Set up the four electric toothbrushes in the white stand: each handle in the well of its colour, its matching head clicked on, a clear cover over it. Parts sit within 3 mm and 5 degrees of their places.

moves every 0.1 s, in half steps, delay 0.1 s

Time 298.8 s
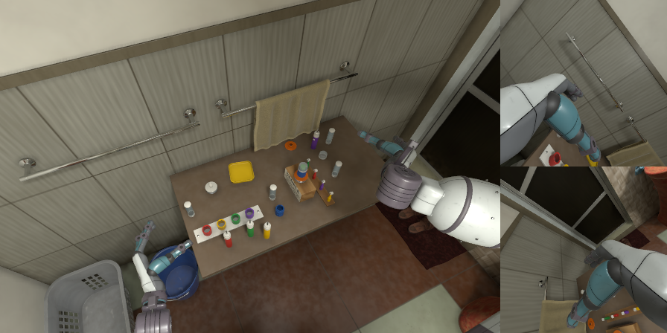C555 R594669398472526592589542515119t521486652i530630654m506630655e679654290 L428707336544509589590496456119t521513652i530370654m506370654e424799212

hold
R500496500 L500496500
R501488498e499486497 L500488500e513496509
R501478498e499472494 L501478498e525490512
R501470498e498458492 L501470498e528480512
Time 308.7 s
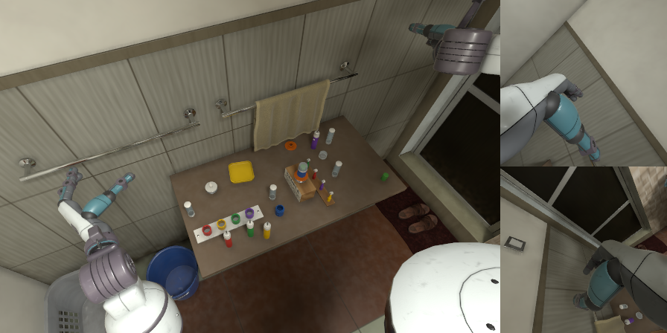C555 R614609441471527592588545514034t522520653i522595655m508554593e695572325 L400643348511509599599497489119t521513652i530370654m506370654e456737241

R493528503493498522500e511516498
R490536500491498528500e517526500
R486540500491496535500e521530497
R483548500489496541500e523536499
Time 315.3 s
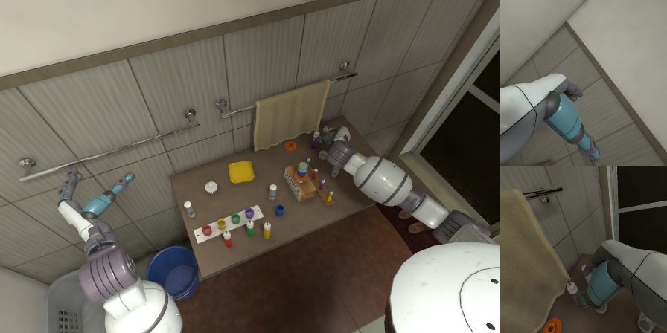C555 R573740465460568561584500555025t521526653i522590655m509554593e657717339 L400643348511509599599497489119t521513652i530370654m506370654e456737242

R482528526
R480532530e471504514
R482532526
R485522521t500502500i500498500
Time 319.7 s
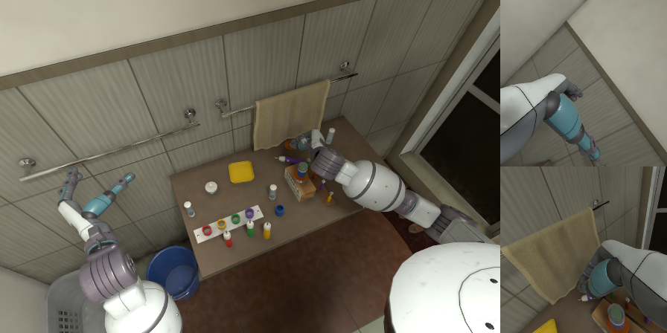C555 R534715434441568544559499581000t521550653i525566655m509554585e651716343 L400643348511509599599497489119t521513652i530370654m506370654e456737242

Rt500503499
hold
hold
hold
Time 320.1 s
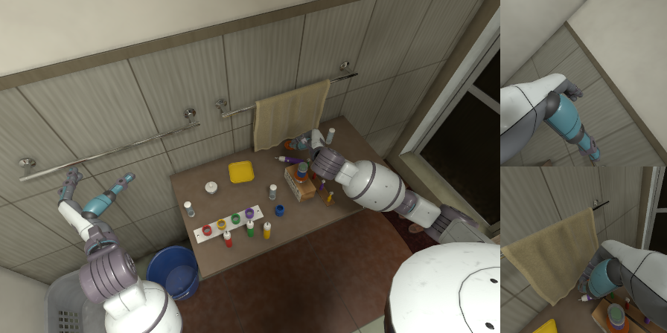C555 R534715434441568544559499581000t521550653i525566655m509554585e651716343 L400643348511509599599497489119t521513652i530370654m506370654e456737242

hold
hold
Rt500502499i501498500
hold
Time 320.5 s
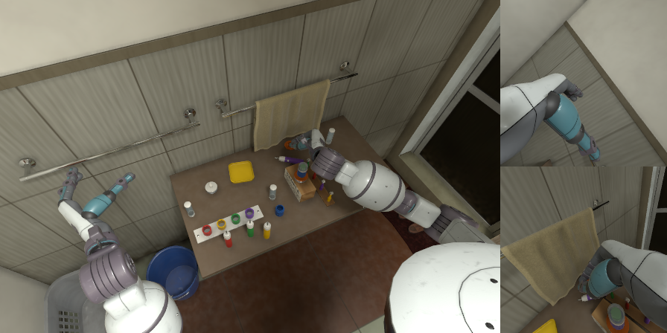C555 R534715434441568544559499581000t521549653i525566655m509554585e651716343 L400643348511509599599497489119t521513652i530370654m506370654e456737242

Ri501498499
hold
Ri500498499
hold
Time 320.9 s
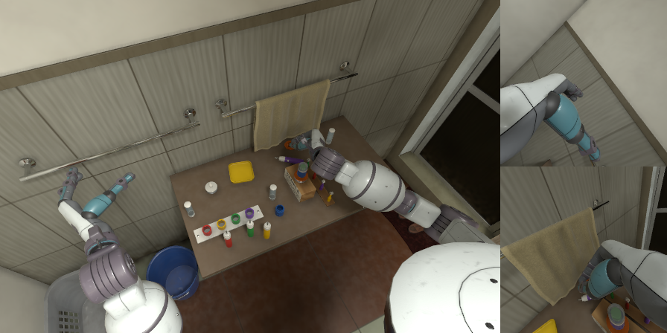C555 R534715434441568544559499581000t521549653i525566655m509554585e651716343 L400643348511509599599497489119t521513652i530370654m506370654e456737242

Rm500500501
R501504503t500496500i499505500m500500503
R498508506498498496500t500485501i498515501m500500506
R495514511496496492500t500479500i497521500m500500507
R494516515495494487500i498518500
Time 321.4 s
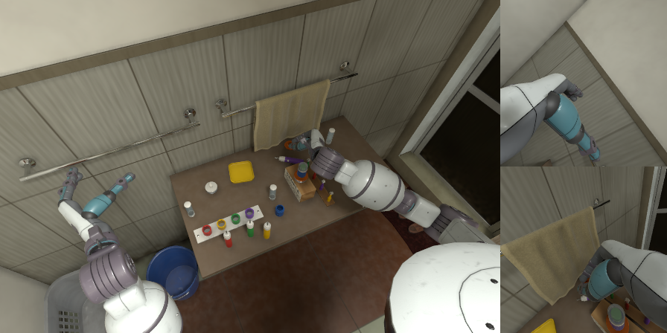C555 R533717435443570542558499582008t521538653i524579656m509554590e650716344 L400643348511509599599497489119t521513652i530370654m506370654e456737242

R492520519492492483500
R493522522490492479500
R490528522488490475500
R488530525488488472500
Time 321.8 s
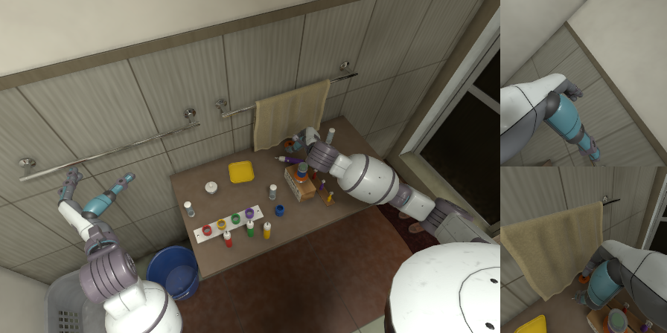C555 R532722439452581534552496585023t521528653i523589655m509554593e646713350 L400643348511509599599497489119t521513652i530370654m506370654e456737242

R486532527486486471500e469472542
R488534528484486470500
R488534528484486470500t501501501
R486534527487488469500
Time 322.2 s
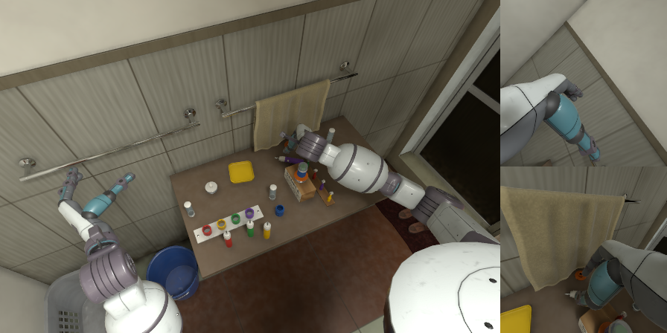C555 R530730444468593521542494590023t521528653i523589655m509554593e639707358 L400643348511509599599497489119t521513652i530370654m506370654e456738242

R486534527487488469500
R488536525486488471500
R488538525486486471500
R488540525486486471500
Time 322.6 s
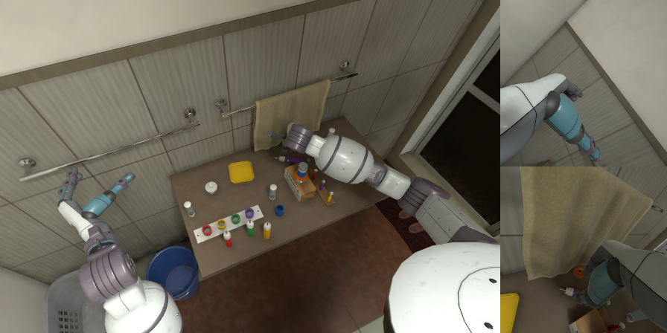C555 R528738449488599509532495594022t522529654i523589655m509554593e628703364 L400643348511509599599497489119t521513652i530370654m506370654e456737242

R488540525488488472500e448476527
R489542524488488472500
R492540519490490476500
R494538515492492480500
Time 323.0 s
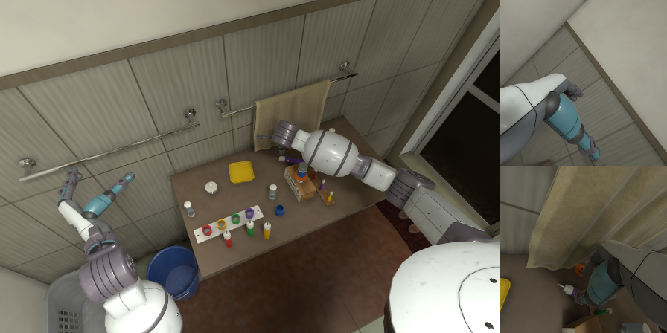C555 R526747454508600500524498597022t522529654i523589655m509554593e617699369 L400643348511509599599497489119t521513652i530370654m506370654e456737242

R496534509495494487500i500499500
R498530506497496493500
R501524503499498497500
R503516499
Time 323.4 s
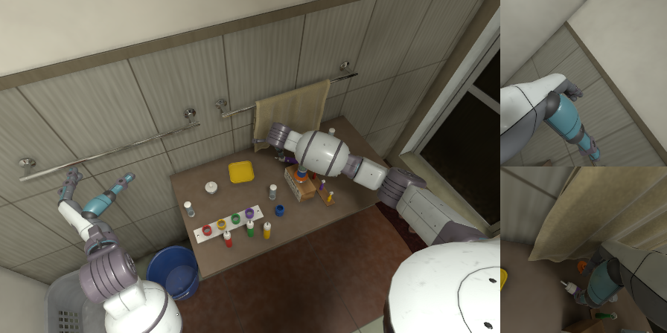C555 R526754455515599497520499598022t522529654i523588655m509554593e612700369 L400643348511509599599497489119t521513652i530370654m506370654e456737242

R503508499
hold
hold
hold
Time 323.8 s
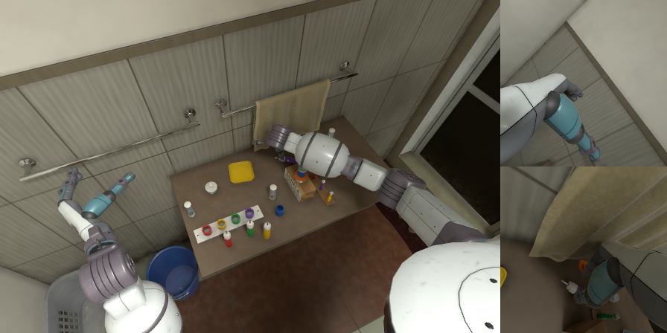C555 R526754455515599498520499598022t522529654i523588655m509554593e613700369 L400643348511509599599497489119t521513652i530370654m506370654e456737242

hold
hold
hold
hold
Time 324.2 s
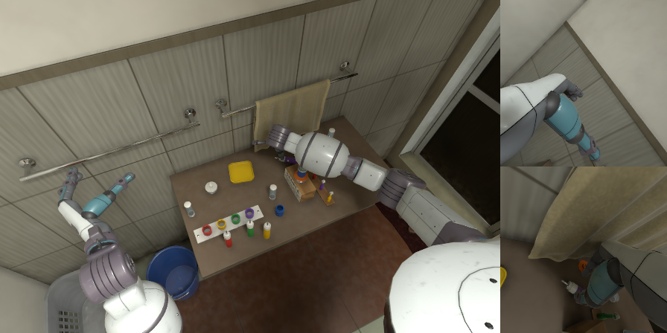C555 R526754455515599498520499598022t522529654i523588655m509554593e613700369 L400643348511509599599497489119t521513652i530370654m506370654e456737242

hold
hold
hold
R500502500
R502514501
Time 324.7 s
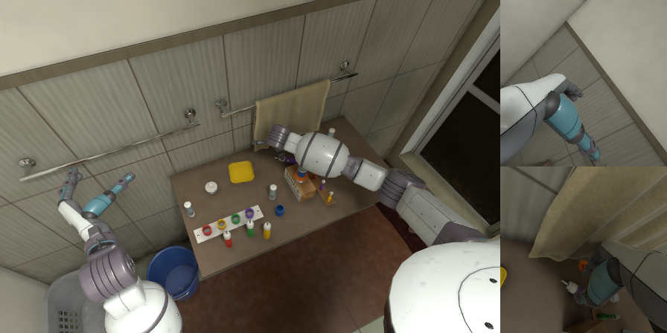C555 R526754455515599498520499598022t522529654i523588655m509554593e613700369 L400643348511509599599497489119t521513652i530370654m506370654e456737242

R504528501500498500500
R506540499
R506544499500498500500e502508494
R506542499
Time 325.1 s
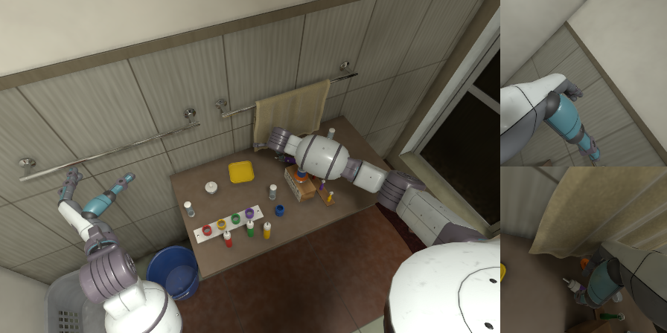C555 R527761455515599497519499598022t522529654i523588655m509554593e613702367 L400643348511509599599497489119t521513652i530370654m506370654e456737242

R507534500t500503500i500497500
R504524498t499506500i500493500
R503514499
R500506500t500506500i501493500
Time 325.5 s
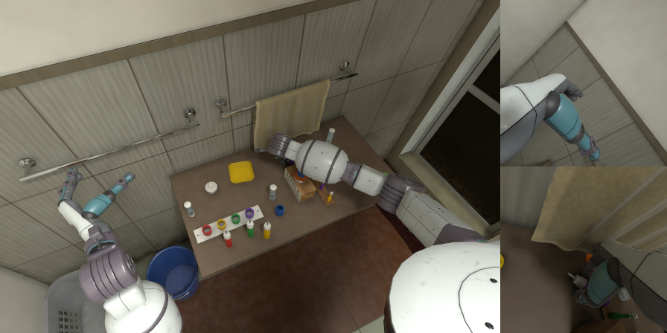C555 R528767455515599498519499598015t521533654i523583655m509554593e613703366 L400643348511509599599497489119t521513652i530370654m506370654e456737242

Rt500505500i501493500
Rt500505500i501493500
Rt500504499i500495499
Rt501514496i502486496m500500497
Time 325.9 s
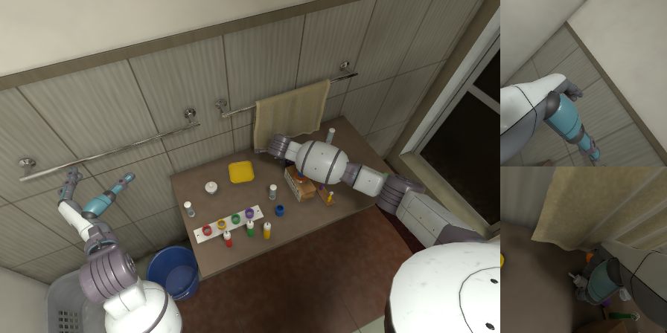C555 R528767455515599498519499598010t521536654i523579656m509554593e613704366 L400643348511509599599497489119t521513652i530370654m506370654e456737242

Rt502522493i504478492m500499496
Rt502525493i504475492
Rm500500496
R500500500i504476492m500500496
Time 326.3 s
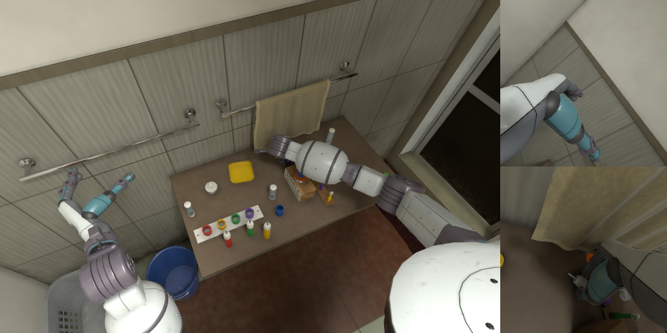C555 R528768455515599498519499598007t520538653i523577655m509554589e613704366 L400643348511509599599497489119t521513652i530370654m506370654e456737242

R500494500m500500496
R500484500m500500496
R497464498501500503500
R493448495501500506500t504524492m500500496
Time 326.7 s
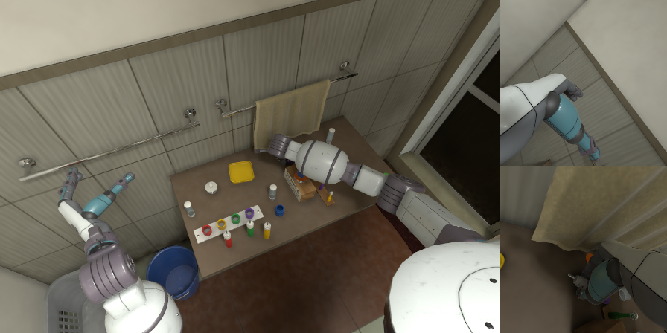C555 R528765455515599498519499598007t520538654i524577656m509554584e614703366 L400643348511509599599497489119t521513652i530370654m506370654e456737242

R486432488500498510500
R477424480500498514500m500501497e524486507
R471414471503498521500e530488506
R468410466504498527500e532494500
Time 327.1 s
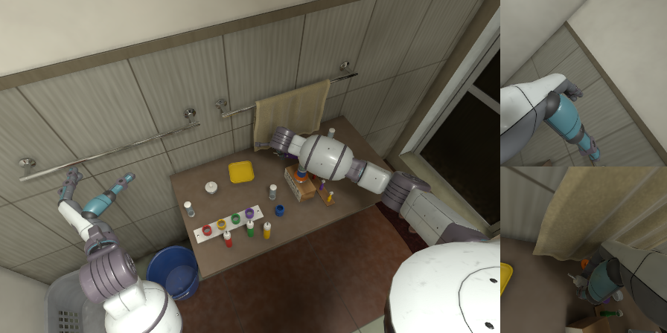C555 R523748451504600500518500598008t520538654i524578656m509555580e619701367 L400643348511509599599497489119t521513652i530370654m506370654e456737242

R463410458503498531500i503475491m500501498e533502494
R461412451502498533500e531506490
R461422447502496536500e532514485
R461428447503496538500e531518480
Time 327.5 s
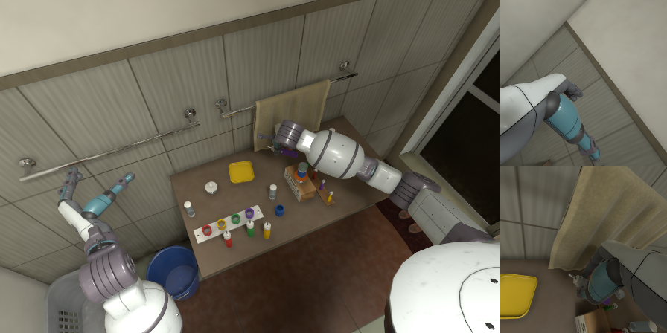C555 R516732442483599502516501599008t520538654i523577656m509556578e626702365 L400643348511509599599497489119t521513652i530370654m506370654e456737242

R466440443503496538500e531524475
R466446443503496538500e529528471
R466460440503496538500e528534466
R467468441505498539500e527536460
